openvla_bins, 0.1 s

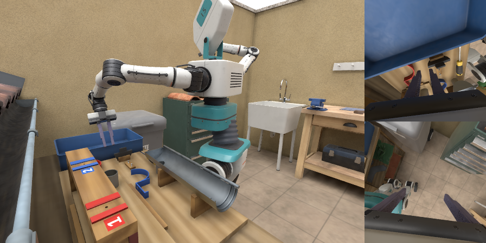R 208 -311 1358, -2 97 24, 57 -19 80, 128. L -368 112 889, 29 95 -13, 87 -20 45, 27. Base. Camera 438, 1 -97 -24

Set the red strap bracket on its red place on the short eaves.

128 128 128 128 128 128 255 121 137 120 123 117 128 54 128 128 128
